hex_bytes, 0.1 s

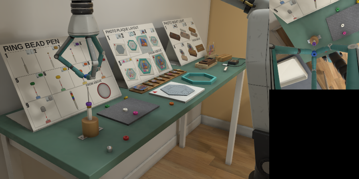R -141 245 732, 0 100 0, 100 0 -2, 14, tips 0 -13 166, 12 6 167, -12 6 167. Camera 410, 0 34 94, 100 0 0

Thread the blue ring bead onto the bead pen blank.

8077FD84B800800800FFF800800800800800800800800800
